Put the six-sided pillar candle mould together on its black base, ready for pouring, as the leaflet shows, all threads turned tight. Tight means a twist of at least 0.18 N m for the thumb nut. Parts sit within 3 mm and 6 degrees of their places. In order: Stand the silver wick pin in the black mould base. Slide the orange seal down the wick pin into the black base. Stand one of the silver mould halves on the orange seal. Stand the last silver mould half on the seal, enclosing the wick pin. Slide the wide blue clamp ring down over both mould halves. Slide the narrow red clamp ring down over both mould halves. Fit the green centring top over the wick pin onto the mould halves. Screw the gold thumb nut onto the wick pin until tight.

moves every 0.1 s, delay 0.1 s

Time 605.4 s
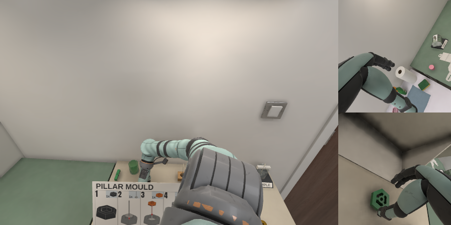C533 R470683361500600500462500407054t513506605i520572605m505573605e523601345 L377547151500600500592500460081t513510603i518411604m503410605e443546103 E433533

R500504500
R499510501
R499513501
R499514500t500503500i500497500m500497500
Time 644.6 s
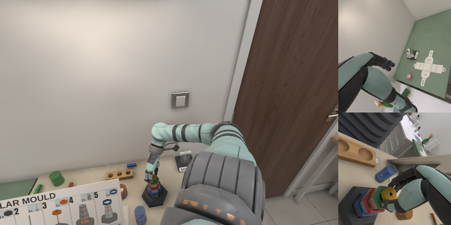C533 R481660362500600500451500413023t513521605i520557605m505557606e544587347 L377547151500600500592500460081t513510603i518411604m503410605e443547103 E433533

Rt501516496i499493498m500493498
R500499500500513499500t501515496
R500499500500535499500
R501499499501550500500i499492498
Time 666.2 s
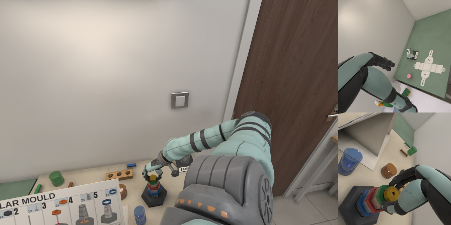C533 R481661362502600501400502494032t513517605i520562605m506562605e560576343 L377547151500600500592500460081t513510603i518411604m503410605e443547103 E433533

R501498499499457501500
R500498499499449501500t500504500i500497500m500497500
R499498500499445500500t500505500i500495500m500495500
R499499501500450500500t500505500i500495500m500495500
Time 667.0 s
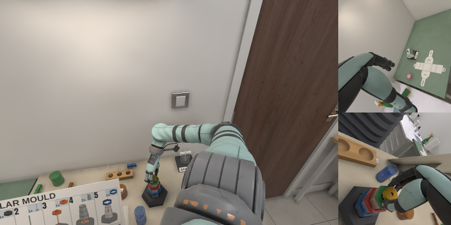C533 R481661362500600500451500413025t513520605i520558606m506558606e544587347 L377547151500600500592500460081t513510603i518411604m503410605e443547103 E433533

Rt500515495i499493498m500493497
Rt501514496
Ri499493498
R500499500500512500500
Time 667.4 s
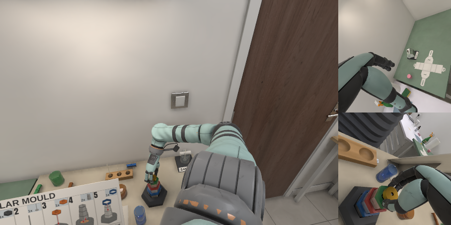C533 R481661362501600500451500413023t513522604i520557605m506558605e544587347 L377547151500600500592500460081t513510603i518411604m503410605e443547103 E433533

R500499500501532500500
R501498499501544500500
R501498499500548500500e531486489
R501499500500547501500
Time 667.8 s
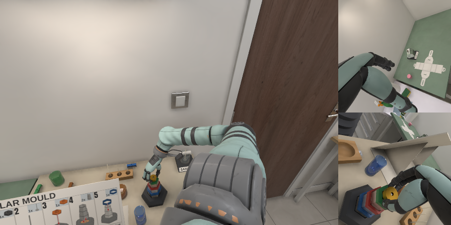C533 R481661362501600500407501463023t513522604i520557605m506558605e555583343 L377547151500600500592500460081t513510603i518411604m503410605e443546103 E433533

R501499501501545500500
R500499500501542500500e508473504
R498499498500537501500e514504488
R498499498500534502500
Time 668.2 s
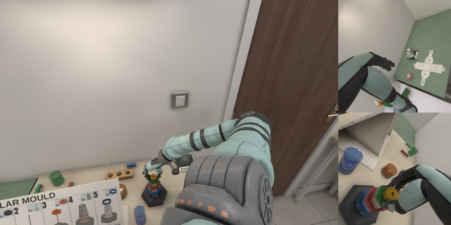C533 R481661362501600499403501522023t512522604i520557605m506558605e562578341 L377547151500600500592500460081t513510603i518411604m503410605e443547103 E433533

R500499500501538501500
R501499501501544500500
R501498502501548500500t504514497
R500498501501549499500t504513497
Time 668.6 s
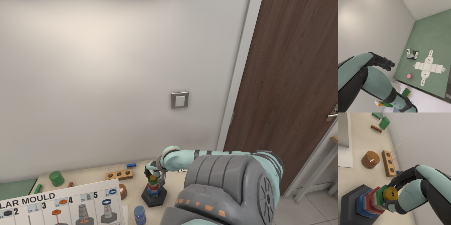C533 R480661362500600499430500572023t511522604i520557605m506558605e564603320 L377547151500600500592500460081t513510603i518411604m503410605e442547103 E433533

R499499500501537499500t502506499i499497499m500497499
R499499500501517499500t500500499i500501500m499500500
Rt500499500m500501500
R501499501500500500500t500498500i500502500m500501500
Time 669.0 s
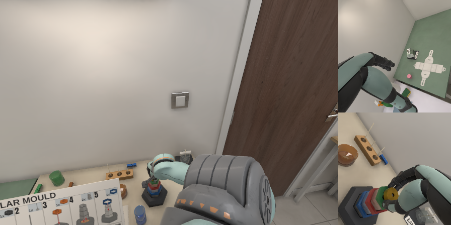C533 R481661363500600500458500591026t512520604i520558605m506559605e559615310 L377547151500600500592500460081t513510603i518411604m503410605e443547104 E433533

R501499501500487500500t500498500i500503500m500502500
R501499500500467500500
R500500500499455500500
R500500500499452500500t500499500i500501500
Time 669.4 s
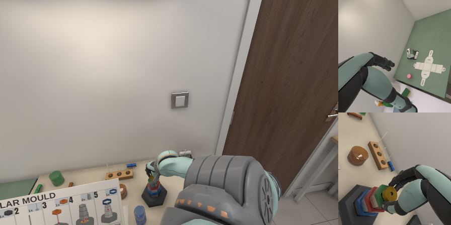C533 R481661362501600500425500566030t512518604i520560605m506561605e565601322 L377547151500600500592500460081t513510603i518411604m503410605e443547104 E433533

R500499500499456500500
R499499501499463501500e483438550
R500498501499468500500e475447541
R501498503500468499500e482478521
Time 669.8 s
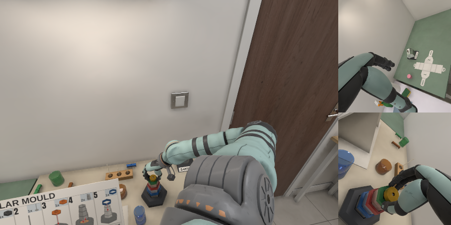C533 R481661361501600500401501513031t512518604i520561605m506561605e560575343 L377547151500600500592500460081t513510603i518411604m503410605e443547103 E433533

R501498503500463500500
R499497500499458501500t501499500
R500497499499455501500
R500499500499453500500t501504500i499497500m500496500
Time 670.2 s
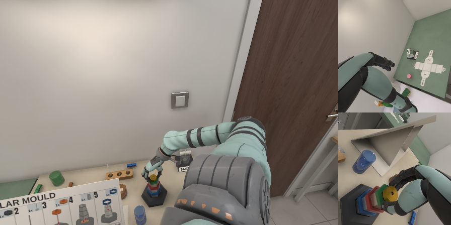C533 R481661362500600500416500446031t512517604i520561605m506561605e555582344 L377547151500600500592500460081t513510603i518411604m503410605e443546103 E433533

R499499500499452500500i500496500m500495500
R499499500500458500500i500496500m500495500
R499499501500477499500t500501500i500496500m500501500
R500498500500493499500t500499500i500498500
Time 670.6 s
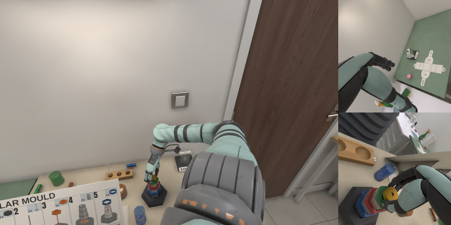C533 R481661362500600500450500413026t513520604i520558605m506558606e544586348 L377547151500600500592500460081t513510603i518411604m503410605e443546103 E433533

Rt499504499m500497499
Rt500510498i499496499m500493498
Rt501516496i499494498m500491497
Rt501518495i499492498m499491497
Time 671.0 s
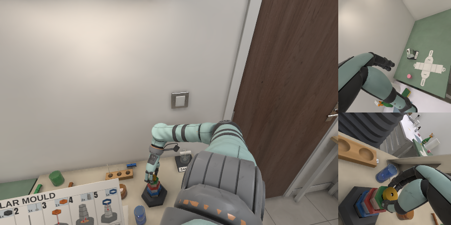C533 R481661362500600500451500413023t513522604i520557605m506558605e543586348 L377547151500600500592500460081t513510603i518411604m503410605e443546103 E433533

Rt502521493i499490497m499489496
hold
Rt502521493i498489497m500488496
hold
R500499500500502500500i498490497
R500499500500509500500
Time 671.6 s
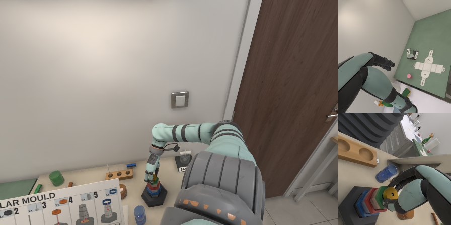C533 R481661362500600500451500413022t514522604i520556605m505557605e544586348 L377547151500600500592500460081t513510603i518411604m503410605e443546103 E433533

R500499500501515500500
R501499500501517500500
R500499500500517500500t503524491i498489497m499487495
R500499501500518500500t505527490i498488497m499485494
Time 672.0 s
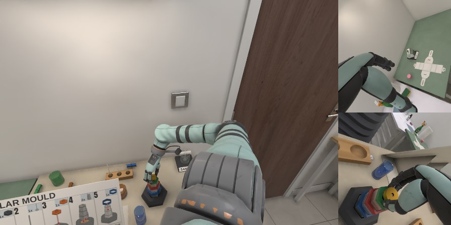C533 R481661362500600500433500426022t511522604i520556605m506558605e549585346 L377547151500600500592500460081t513510603i518411604m503410605e443546103 E433533

R500499501500518500500t506529488i498487496m499484493
R500499500500517500500
R500499500500517500500i498488496e510492497
R500499500500518500500t508529488
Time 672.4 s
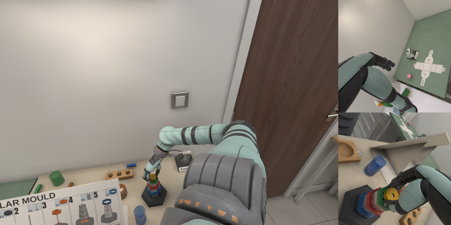C533 R481661362500600500416500446021t509522604i520555605m506558605e554583344 L377547151500600500592500460081t513510603i518411604m503410605e443546103 E433533

R500499500500518500500
R500499500500518500500
R500499501500515500500
R500499501500509500500t510529488m498482492
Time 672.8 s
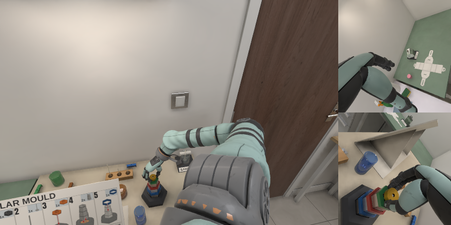C533 R481661362500600500405500470021t509523604i520554605m507558605e557580343 L377547151500600500592500460081t513510603i518411604m503410605e443547103 E433533

hold
hold
R500499501500507500500
R500499501500514500500
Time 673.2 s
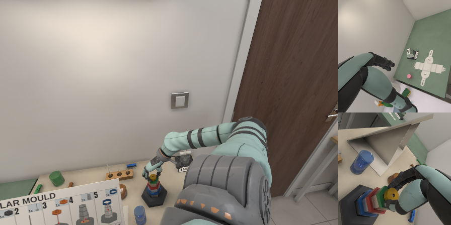C533 R481661362500600500403500476021t510522604i520554605m506558605e558579343 L377547151500600500592500460081t513510603i518411604m503410605e443547103 E433533

R500500501500516500500t510529488
R500500501501516500500
R501500501501516499500
R501499501500516500500
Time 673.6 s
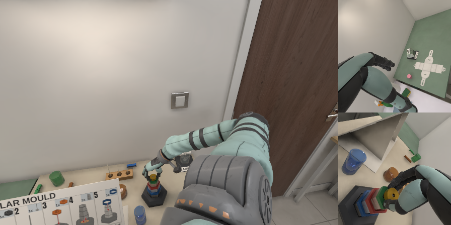C533 R481661363501600501400501502021t511522604i520554605m506558605e558573345 L377547151500600500592500460081t513510603i518411604m503410605e443547104 E433533

R500499501499510500500e497491504
hold
Rt496515493i499493498m499485495
Rt495509496
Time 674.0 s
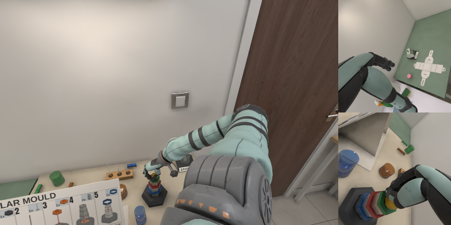C533 R481661362500600500401500511000t521543597i518548603m505550603e558571346 L377547151500600500592500460081t513510603i518411604m503410605e444547103 E433533

R501499500500500500500i499490497
Rt496510495i499489496m499488494
Rt496511495i499488496m499488495
Rm500488495
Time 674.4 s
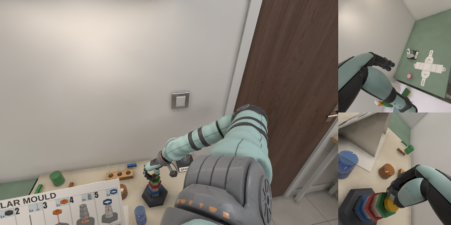C533 R480661362500600499401500511000t520543598i518548604m504547603e557571346 L377547151500600500592500460081t513510603i518411604m503410605e443547103 E433533

R503500502t497511495
Rt496504498i500492497m501493496
Rt495488504i501503500m500506500
R504500501t494473506i502514501m499516502
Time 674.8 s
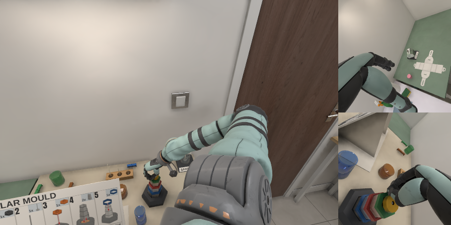C533 R480661362500600499401500511000t519544599i519549605m506546603e558571346 L377547151500600500592500460081t513510603i518411604m503410605e444547103 E433533

Rt493469506i501515501m500517502
Rt493465505m500514502
Rt492464503i500505500m500506500
Rt492465503
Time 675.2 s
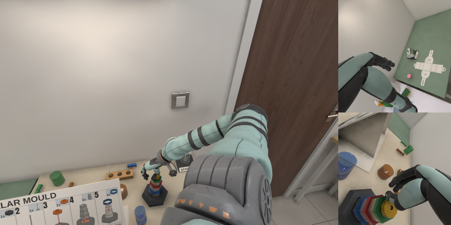C533 R480660363500600500401500511018t516532601i520563606m506563605e558570347 L377548151500600500592500460081t513510603i518411604m503410605e444547104 E433533

Rt493465502
Rt494467500
Rt495468499
Rt499495500
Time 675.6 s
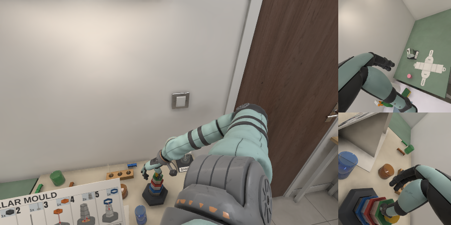C533 R481661363501600500401501511051t510500603i520564606m506564605e558571347 L377547151500600500592500460081t513510603i518411604m503410605e443547104 E433533

Rt502514502
Rt503519502
Rt503516501
hold
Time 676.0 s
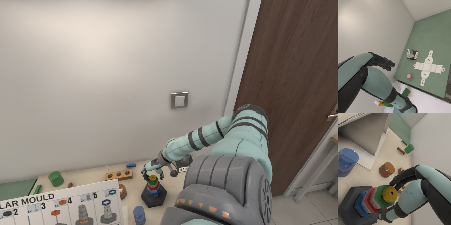C533 R480661362500600500401500511040t511511605i520564606m506564605e557571346 L377547151500600500592500460081t513510603i518411604m503410605e443547103 E433533

hold
hold
R500499501
hold
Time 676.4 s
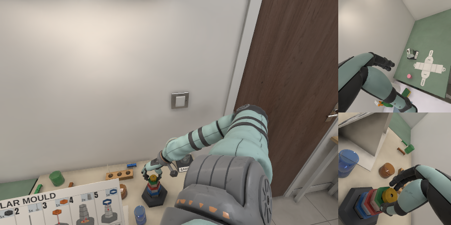C533 R480661362500600500401500511037t512514605i520564606m506564605e557571346 L377547151500600500592500460081t513510603i518411604m503410605e443547103 E433533

hold
hold
Rt500504500i500495500m500496500
R501499500t500505500i500494500m500495500
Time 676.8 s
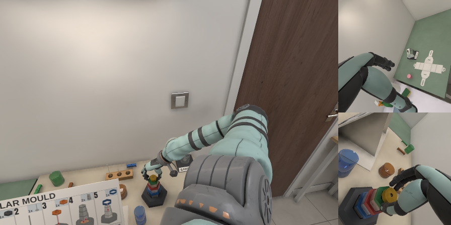C533 R480661362500600500401500511035t512515605i520563606m506563605e557571346 L377547151500600500592500460081t513510603i518411604m503410605e443547103 E433533

R502499501i500494500
Rt500505500i500494500m500495501
Rt500505500i500494500m500495501
Rt500503500i500499500m500495500
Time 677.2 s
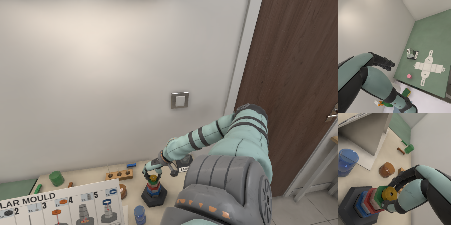C533 R481661362500600500401500511025t513519605i520557606m506558606e557570346 L377547151500600500592500460081t513510603i518411604m503410605e443547103 E433533

Rt501510498i499494498m500496498
R501500499t502523492i498488496m499491495
Rt503529489i498485495m499488494
Rt503524492i498487496m499490496
R500499500
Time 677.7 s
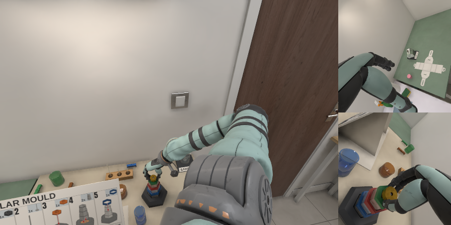C533 R481661362500600500401500511022t512522605i520557606m505556605e557570346 L377547151500600500592500460081t513510603i518411604m503410605e443547103 E433533

hold
hold
hold
R501499500
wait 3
R500500500500503500500
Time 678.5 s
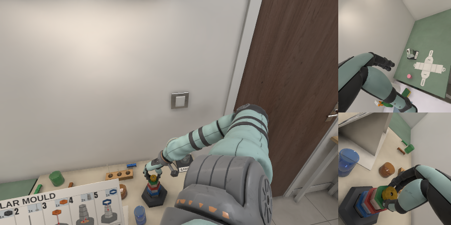C533 R481661362500600500401500511022t512522605i520557606m505556605e557570346 L377547151500600500592500460081t513510603i518411604m503410605e443547103 E433533

R500500499500510500500
R501499499500515500500t504524491i498486495m500489495
R501499500501517500500t506527489i498484495m500487495
R500500501501517500500t508530487i498483494m500485493
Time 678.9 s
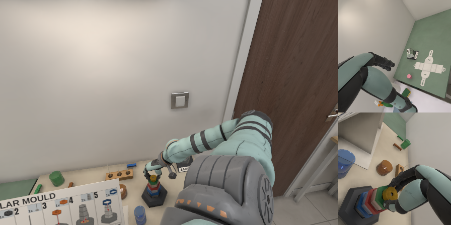C533 R481661362500600500404500529022t508522604i520556605m505557605e563579339 L377547151500600500592500460081t513510603i518411604m503410605e443547103 E433533

R500499501500517500500t509531486m499484493
R500499501500514500500t510531487i497483494
R500499501501508500500t511530487
hold
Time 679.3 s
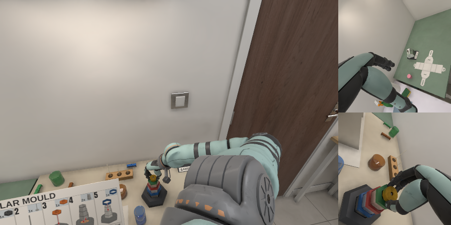C533 R481661362500600500411500546020t507524604i522555605m504556605e566589332 L377547151500600500592500460081t513510603i518411604m503410605e443547103 E433533

hold
R500499500500507500500t513530487i495482494
R500499500500513500500
R500499500500509500500
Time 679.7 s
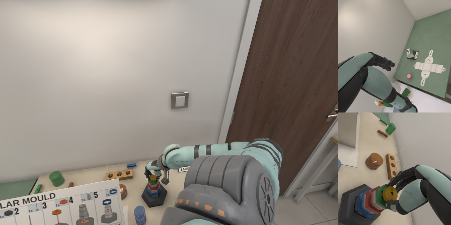C533 R481661362500600500415500553020t508523604i521555605m504556605e566593328 L377547151500600500592500460081t513510603i518411604m503410605e443547103 E433533

hold
R500499501500501499500t513531486i497482493
hold
R500499501500501500500
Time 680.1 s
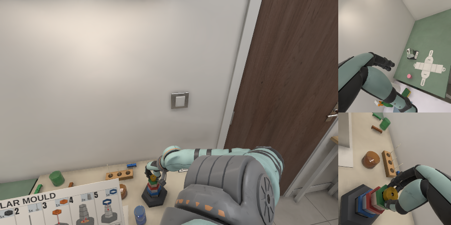C533 R481661362501600500418500557020t509523604i521555605m504556605e566594327 L377547151500600500592500460081t513510603i518411604m503410605e443547103 E433533

Rt510524491i496487495m500488495
Rt503509498i498496499m500496499
Rt499500500i499501500m500501500
Rt499499500i500501500m500501500
Rt500499500i500502500m500502500
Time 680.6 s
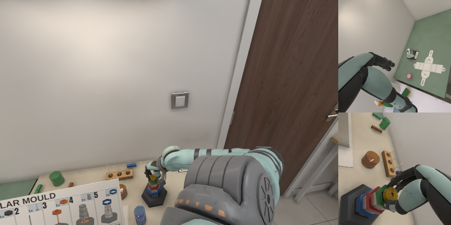C533 R481661362500600500418500557024t509521604i522556606m504558605e566594327 L377547151500600500592500460081t513510603i518411604m503410605e443547103 E433533

Rt501498500i500502500m500502500
Rt501494500i500506500m500506500
Rt503489500i500511500m501509500
Rt503492500i498510500m501507500
R500499500t502496500i498505500m501503500
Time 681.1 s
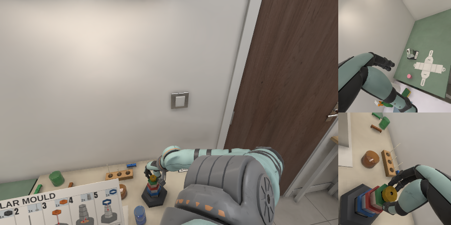C533 R481661362500600500418500557038t511514604i522565606m504565605e566594327 L377547151500600500592500460081t513510603i518411604m503410605e443547103 E433533

Rt501500500
Ri500499500
Ri500499500
Rt501500500
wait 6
R500498500
R500489500
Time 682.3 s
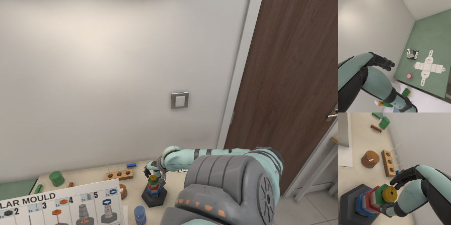C533 R481660362500600500418500557042t513512604i520567606m505567605e566594327 L377547151500600500592500460081t513510603i518411604m503410605e443547103 E433533

R499479500
R496472496
R493470490
R486474480
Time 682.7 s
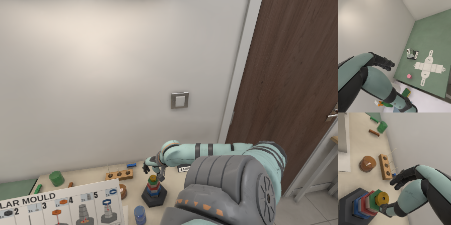C533 R479650360500600500418500557042t513512604i520567606m505567605e568589329 L377547151500600500592500460081t513510603i518411604m503410605e443547103 E433533

R481480474
R484487478
R489492485
R494495492
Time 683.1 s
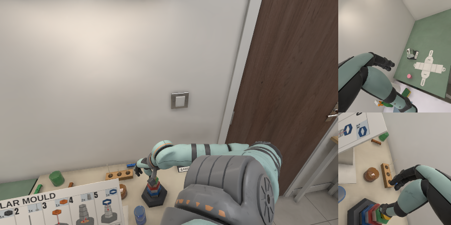C533 R473644351500600501418500558042t513512604i520567606m505567605e565593330 L377547151500600500592500460081t513510603i518411604m503410605e443547103 E433533

hold
hold
hold
hold
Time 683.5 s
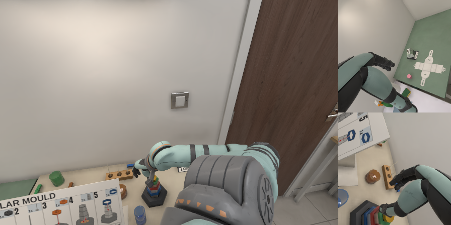C533 R472644350500600500418500557042t513512604i520567606m505567605e565593330 L377547151500600500592500460081t513510603i518411604m503410605e443547103 E433533

hold
hold
hold
hold
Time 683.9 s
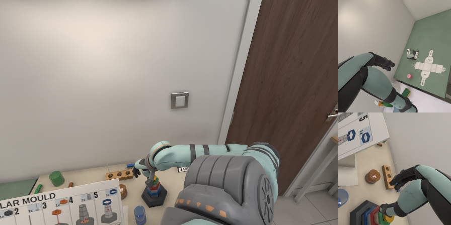C533 R472644350500600500418500557042t513512604i520567606m505567605e565593330 L377547151500600500592500460081t513510603i518411604m503410605e443547103 E433533

hold
hold
hold
hold
